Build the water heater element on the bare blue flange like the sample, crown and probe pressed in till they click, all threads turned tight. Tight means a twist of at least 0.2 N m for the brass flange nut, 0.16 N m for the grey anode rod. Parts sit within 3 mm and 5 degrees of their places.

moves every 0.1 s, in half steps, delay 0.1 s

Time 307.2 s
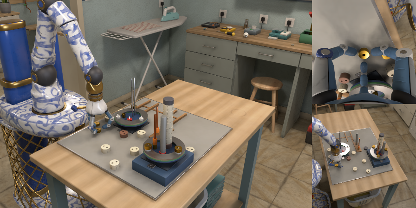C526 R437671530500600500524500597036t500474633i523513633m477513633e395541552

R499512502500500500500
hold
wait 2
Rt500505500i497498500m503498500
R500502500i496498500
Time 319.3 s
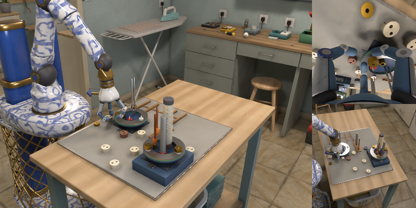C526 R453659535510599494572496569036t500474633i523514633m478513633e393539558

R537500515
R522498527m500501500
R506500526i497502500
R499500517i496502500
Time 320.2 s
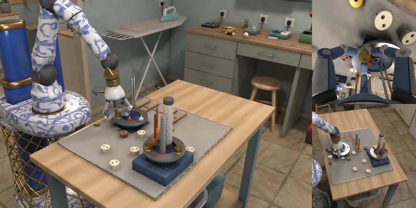C526 R458659541510599494572496570035t500474633i522513633m478513632e395540559

R477502509
R471502491
R471502470500500500500
R488502464m505496498
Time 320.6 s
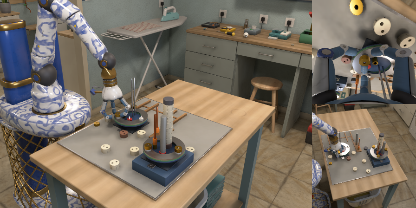C526 R453660540511599494572496570039t500474633i522513633m473516634e392539560

R515500473m506496498
R534500494m502499500
R538500517m500500501
R527498533m499501500
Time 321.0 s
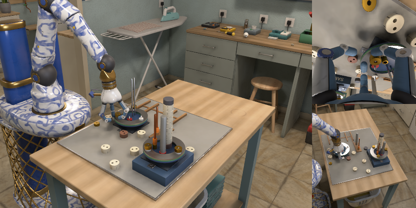C526 R456660536510599494572496570035t500474633i524509632m478513632e396540558

R513500537i498503500m499500500
R486500525i496503500
R465500507i499501500
R462498483
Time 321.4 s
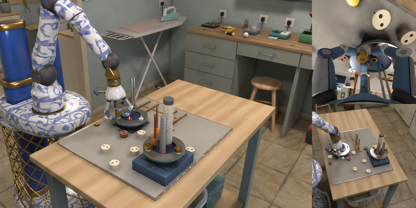C526 R456660542511599494572496570036t500474633i523513633m477513633e393539560

R470500467
R490502463m505495498
R513500472m506496498
R534500494m502499499
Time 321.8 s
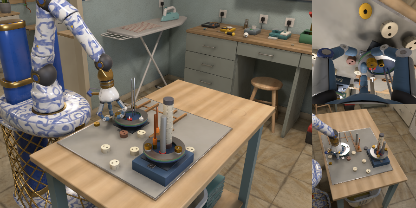C526 R453660536511599494572496570036t500474633i523513633m477513633e393539558

R538498517e526506506
R527498533i499502500
R513500537i497503500
R485500524i496503499
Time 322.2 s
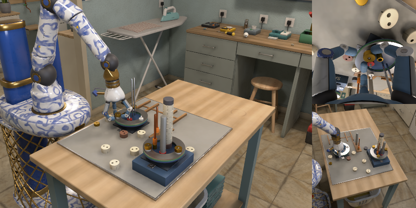C526 R459660540511599494572496570036t500474633i524512633m478513632e396540560

R465500507i498501499
R462500483i499500500
R469500466
R488500464m505494498
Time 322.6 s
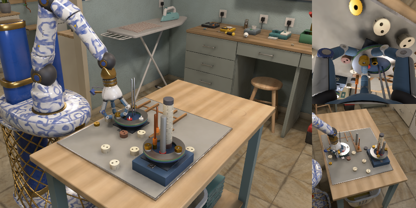C526 R453660540511599494572496570040t500474633i522513633m473517634e392539560

R513500472m506495498
R534500494m502499500
R538500517
R527500533i499502500m499501500
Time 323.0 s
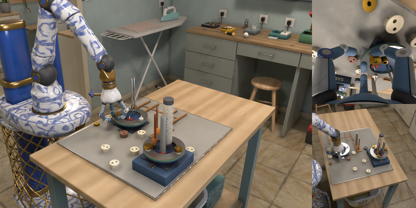C526 R455660535511599494572496569035t500474633i523511633m478512632e395540559

R513500537i498503500
R487500525i497503499
R465498507
R463498482i499501500
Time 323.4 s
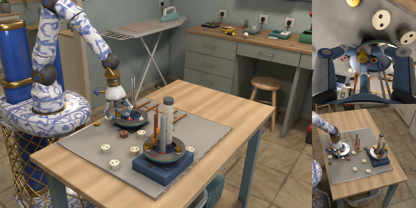C526 R456660542511599494572496570036t500474633i523512633m477513633e394539561

R472500465
R488502464m505494498
R512500473m506496498
R534500494m502499500
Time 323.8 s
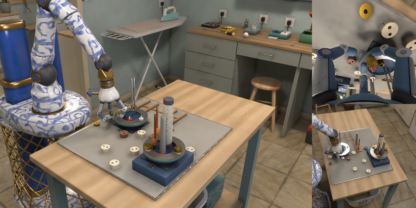C526 R452660536511599494572496570036t500474633i523513633m477513633e393539559

R540500518
R527498533
R513498537
R486500525
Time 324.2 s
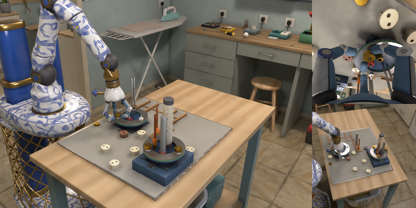C526 R459659540511599494572496570036t500474633i524512633m478513633e396540560

R465500507
R463500482
R469500466
R487502463m504494498
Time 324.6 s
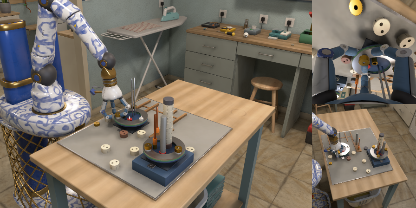C526 R453659540511599494572496570040t500474633i523513633m473518635e392539560

R513500472m506495497
R534500494m502499499
R540498518
R527498533m499501500
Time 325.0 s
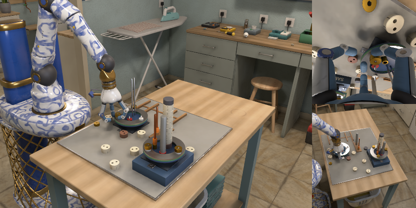C526 R455660535511599494572496569035t500474633i523511633m478512632e395540559

R513500537i498503500
R486500525i496503499
R465500507i499501500
R462500483
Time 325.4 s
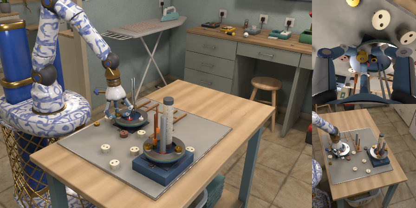C526 R456659542511599494572496570036t500474633i523513633m477513633e394539561

R469500466
R488500461m505494498
R513500472m507495498
R534500497m502499500
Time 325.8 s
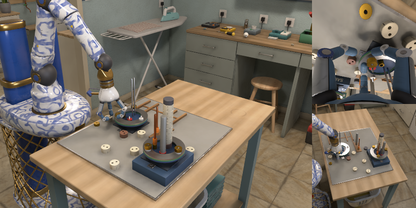C526 R452659536511599494572496570037t500474633i523513633m476513633e393539559

R538500517
R522498527
R505496525i497502500
R496496517i496502499
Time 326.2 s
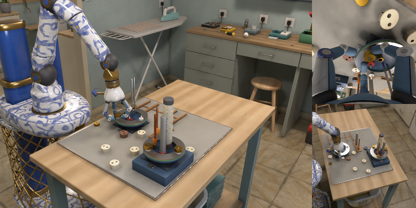C526 R458659539511599494572496570036t500474633i525512633m478513633e395540560

hold
hold
hold
R488504505
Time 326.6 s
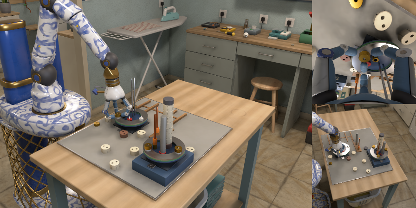C526 R457659541511599494572496570035t500474633i522513632m478513633e395539560

R478508508
R472506490
R472502468
R488500464m505497497
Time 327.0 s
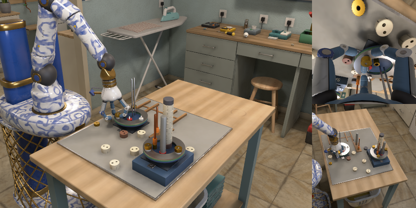C526 R452660538511599494572496569038t500474633i522513632m474515634e392539560

R515500473m505497497
R535500496m501499499
R538500517
R527498533
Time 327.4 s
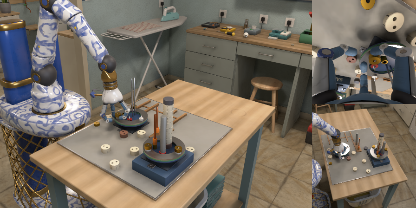C526 R456660536510599494572496570035t500474633i525509632m478512632e395540559

R513500537i497503501
R486500525i496503500
R465500507i499501500m500501501
R463500482
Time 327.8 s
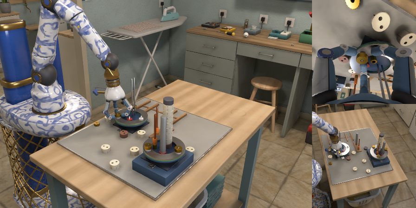C526 R456660542511599494572496570037t500474633i523513633m476514633e394539561

R470500467
R488500464502502501500m504495498
R513500472m505495497
R534500494m502498499
